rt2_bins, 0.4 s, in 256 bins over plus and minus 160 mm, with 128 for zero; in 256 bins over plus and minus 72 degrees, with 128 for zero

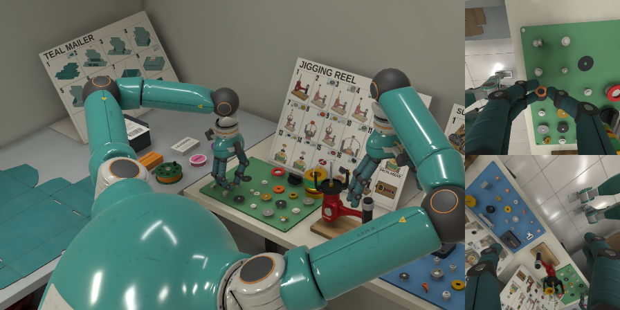R 482 -156 255, 1 0 -100, -90 43 0, 126, tips 0 -75 146, 12 74 147, -12 74 147. L 470 352 48, 0 0 -100, 100 2 0, 11, tips 0 14 145, 12 -13 147, -12 -13 147. Base. Camera -536 -1011 1153, 51 69 -52, 77 -63 -8

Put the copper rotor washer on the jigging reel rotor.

0 128 128 128 128 128 128 0 128 128 128 128 128 128 128 128 128 145 72 168 128 128 112 255 128 128 128 128 128 128 128 128 128 128 128 128
